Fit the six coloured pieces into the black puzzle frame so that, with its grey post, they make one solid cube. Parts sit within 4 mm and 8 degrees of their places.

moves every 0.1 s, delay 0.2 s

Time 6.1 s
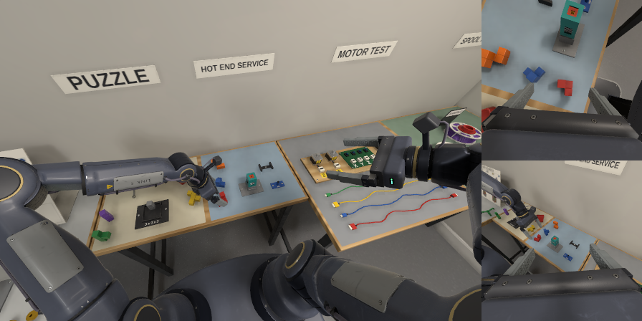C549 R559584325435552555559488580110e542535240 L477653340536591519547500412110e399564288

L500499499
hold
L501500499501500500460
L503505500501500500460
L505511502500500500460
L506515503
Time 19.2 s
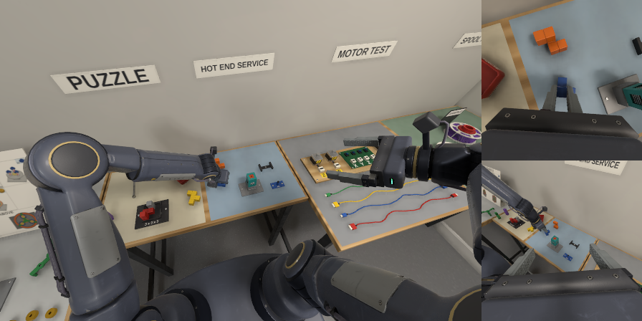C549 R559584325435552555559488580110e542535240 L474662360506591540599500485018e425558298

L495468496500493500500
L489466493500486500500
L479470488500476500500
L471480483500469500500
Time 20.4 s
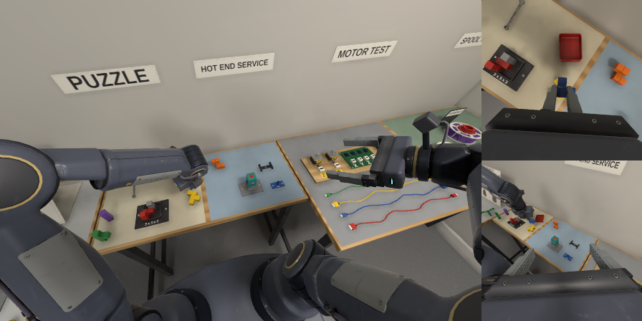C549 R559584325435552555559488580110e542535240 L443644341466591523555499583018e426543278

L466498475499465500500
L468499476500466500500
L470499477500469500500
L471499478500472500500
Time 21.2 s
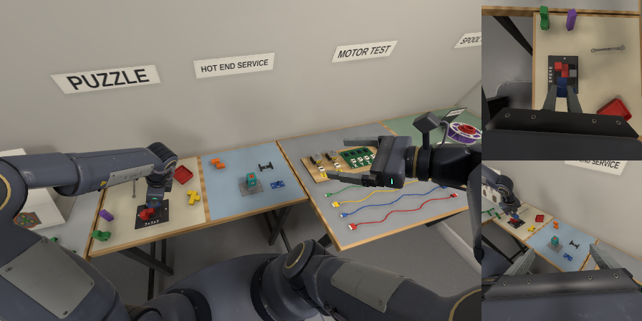C549 R559584325435552555559488580110e542535240 L417645323461592490475500597018e420541271

L499509498500500501500
hold
L500500500500500500500
hold
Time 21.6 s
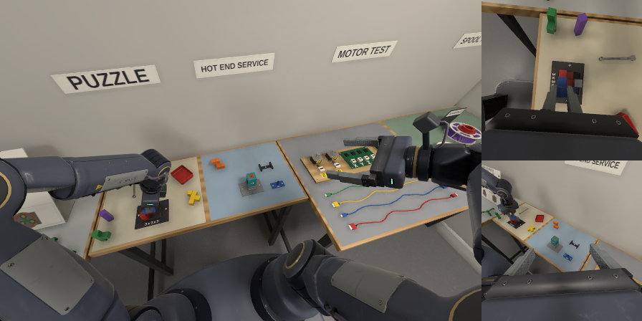C549 R559584325435552555559488580110e542535240 L416649322461591489473500596018e420542273

hold
L501501499
L501504499
L500505499
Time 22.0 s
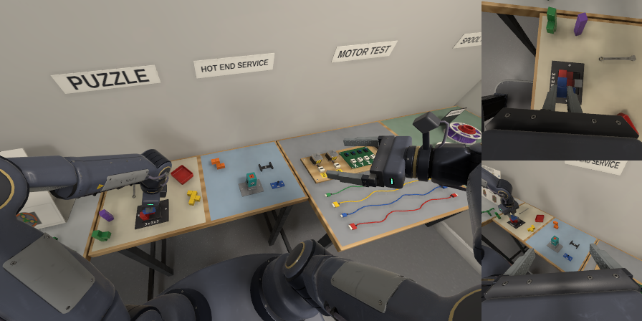C549 R559584325435552555559488580110e542535240 L416649322461591489473500596018e420542273

L500505499
L500505499
L500505499
L500505499
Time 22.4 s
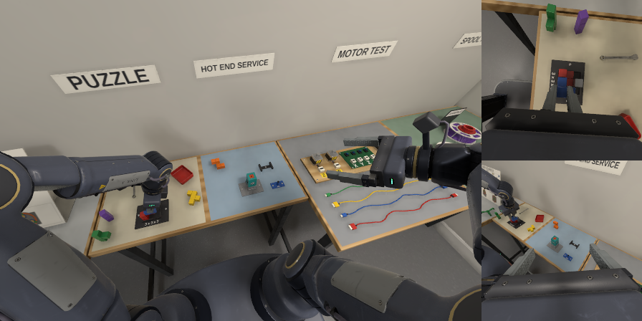C549 R559584325435552555559488580110e542535240 L416651322461591489474500596018e420543275

L500505499
L500505499
L500505499
L500504499
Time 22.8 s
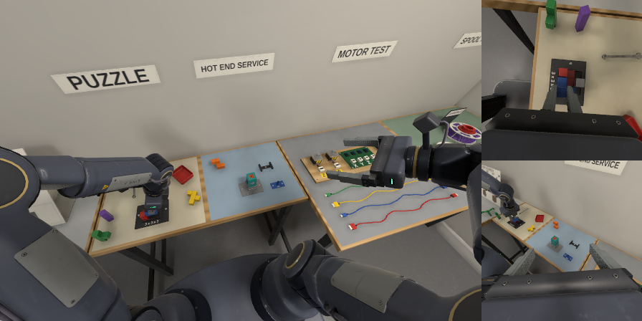C549 R559584325435552555559488580110e542535240 L416654322461591489473500596018e420544277

L500504499
L499505499
L499505500
L499505500
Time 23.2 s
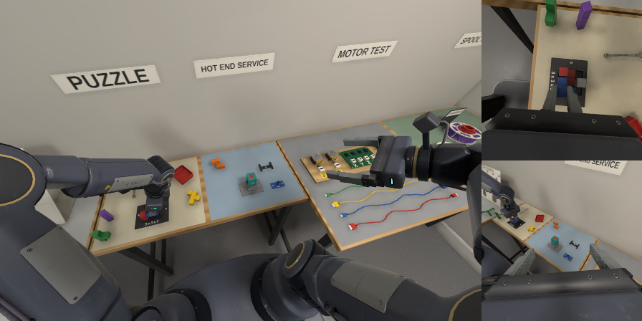C549 R559584325435552555559488580110e542535240 L416656322461591489473500596018e421545278

L499505500
L500504500
L500504500
L500505499
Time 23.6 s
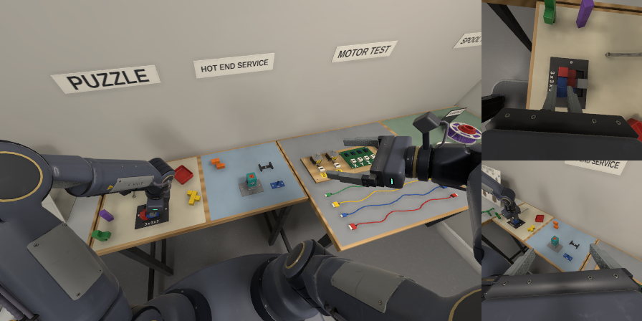C549 R559584325435552555559488580110e542535240 L415659322461591489473500596018e421546280

L500505499
hold
hold
hold
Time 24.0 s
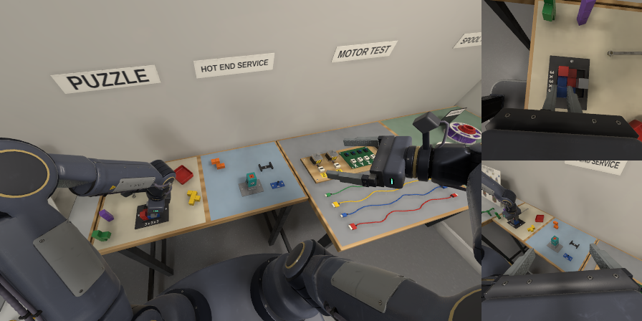C549 R559584325435552555559488580110e542535240 L415661322461591489473500596018e421547282

L500500499500500500510
L500500499500500500508
hold
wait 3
L502495499
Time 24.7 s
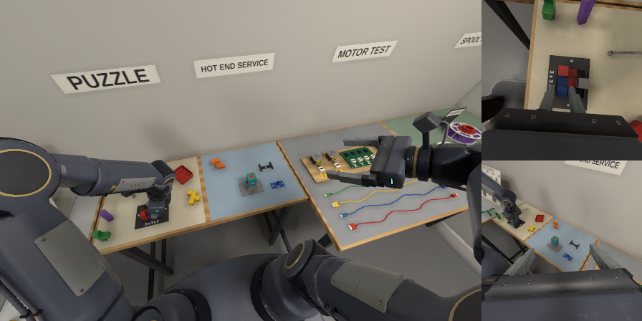C549 R559584325435552555559488580110e542535240 L415661322461591489473500596026e421547282

L506486500
L506476501500501500513
L503468501500503500500
L492470499500510500500
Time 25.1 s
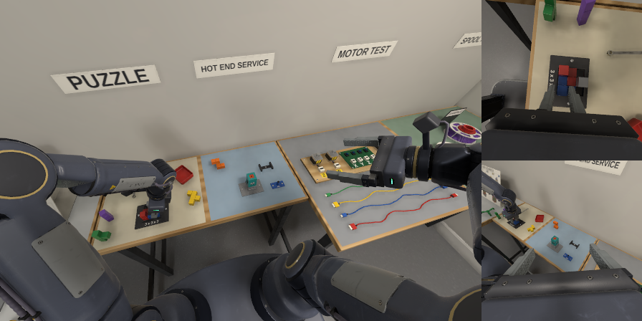C549 R559584325435552555559488580110e542535240 L417655322461591489474500597026e421544278

L477479496500519500500
L466489494500527500500
L460494493500532500500
L458497493500533500500
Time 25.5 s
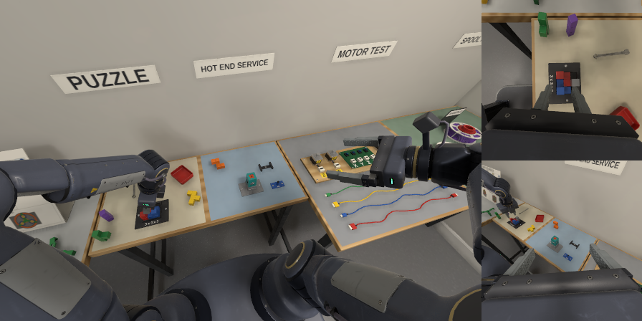C549 R559584325435552555559488580110e542535240 L411646322460591498494500600039e417540265

L458497493500534500500
L459497493500534500500
L461498493500533500500
L464499494500530501500
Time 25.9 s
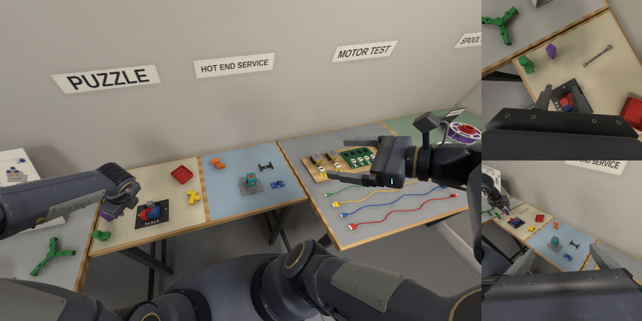C549 R559584325435552555559488580110e542535241 L391644319465592519548500588039e412538249

L470501496501524501500e492502486
L476505498501517501500
L479510500500510500500
L486511501499505500500
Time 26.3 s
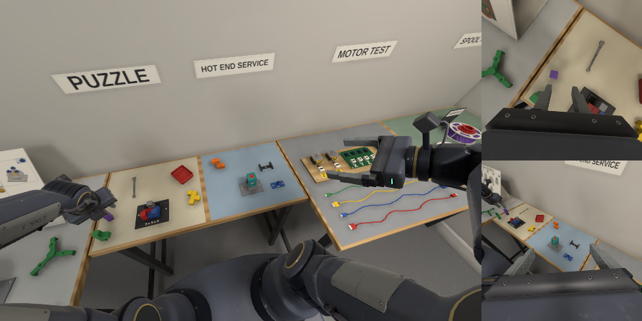C549 R559584325435552555559488580110e542535241 L378645317473591531575500566039e409539243

L494506500
hold
hold
hold
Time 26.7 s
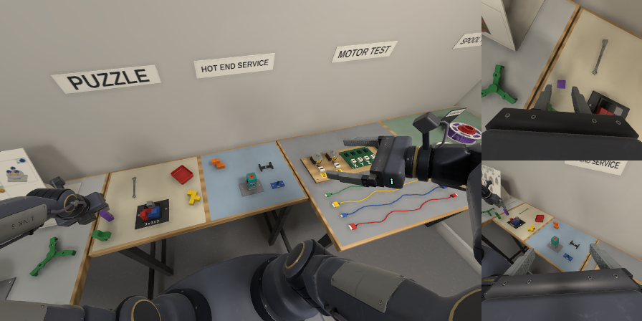C549 R559584325435552555559488580110e542535240 L373649317475591532579500561039e406541245

L500500500
hold
L499504501
L497510503500499500500
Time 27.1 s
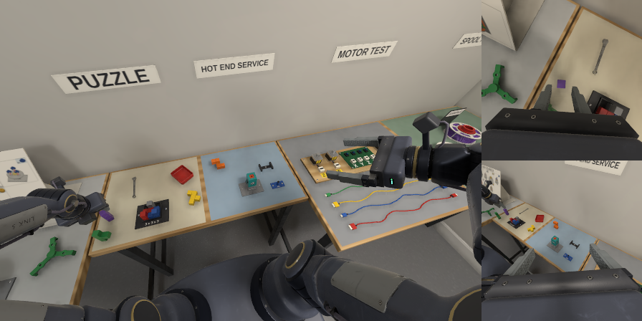C549 R559584325435552556559488580110e542535240 L373649317475591532579500561039e406541245

L496513505500498500500
L496513505
L496511504
L497509503
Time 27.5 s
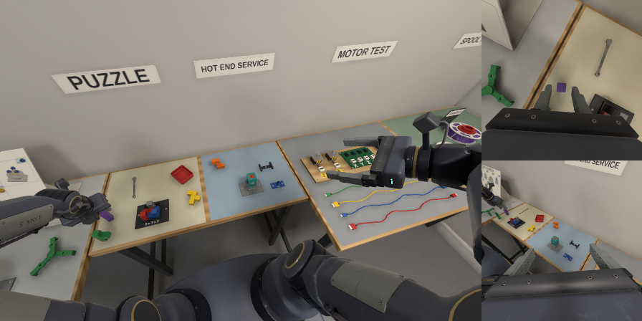C549 R559584325435552556559488580110e542535240 L371655319475592531578500562039e403543250

hold
L500500500
L500499499
L500500499501500500470
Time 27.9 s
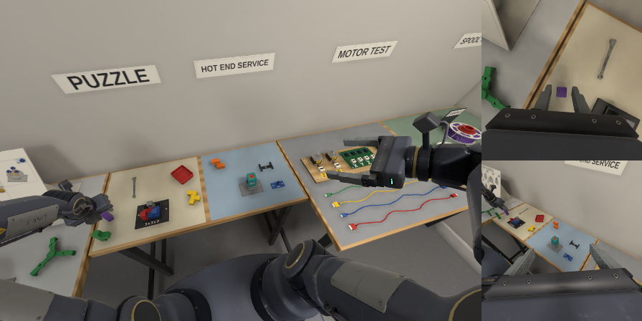C549 R559584325435552556559488580110e542535240 L371656320475592531578500562039e402544253

hold
hold
hold
hold
hold
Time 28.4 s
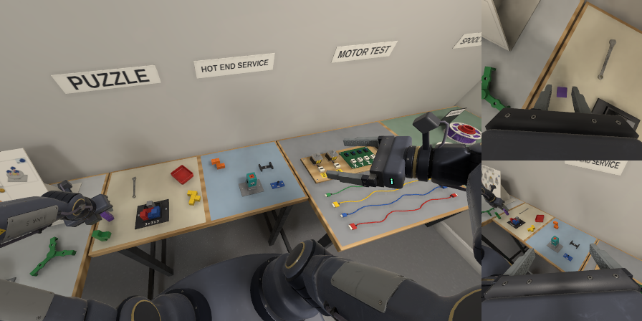C549 R559584325435552555559488580110e542535240 L370657320475591532578500562024e402544253

hold
hold
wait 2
L500490500
L501480500
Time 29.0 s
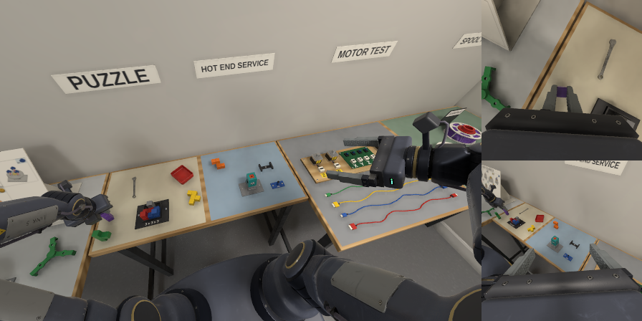C549 R559584325435552555559488580110e542535240 L371656320475591532578500562018e402544253

L503471500500502500500
L507466501500506500500
L518465505500510500500
L530469509500513500500
